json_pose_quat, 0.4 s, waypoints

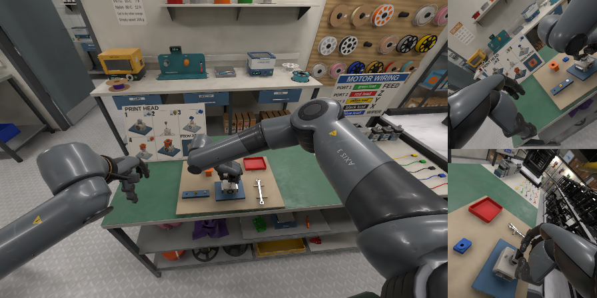R 567 -144 104, 1 1 -100, -22 -98 -1, 3, tips 18 32 108, 25 59 109, 6 44 75, -13 41 67. L 482 158 263, 0 0 -100, -99 15 0, 69, tips 17 -4 124, 27 -89 125, 6 -90 125, -13 -40 66. Camera 133 -18 670, 73 -17 -66, -22 -98 0
{"right": {"position": [0.567, -0.144, 0.104], "rotation": [0.003, -0.994, 0.111, -0.003], "gripper": 0.003, "thumb": [0.018, 0.032, 0.108], "index": [0.025, 0.059, 0.109], "middle": [0.006, 0.044, 0.075], "ring": [-0.013, 0.041, 0.067]}, "left": {"position": [0.482, 0.158, 0.263], "rotation": [0.001, -0.651, 0.759, 0.000], "gripper": 0.069, "thumb": [0.017, -0.004, 0.124], "index": [0.027, -0.089, 0.125], "middle": [0.006, -0.090, 0.125], "ring": [-0.013, -0.040, 0.066]}}

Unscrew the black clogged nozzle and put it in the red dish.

{"right": {"position": [0.567, -0.145, 0.104], "rotation": [0.003, -0.997, 0.081, -0.003], "gripper": 0.000, "thumb": [0.018, 0.035, 0.108], "index": [0.025, 0.052, 0.109], "middle": [0.006, 0.044, 0.074], "ring": [-0.013, 0.040, 0.066]}, "left": {"index": [0.028, -0.089, 0.125]}}
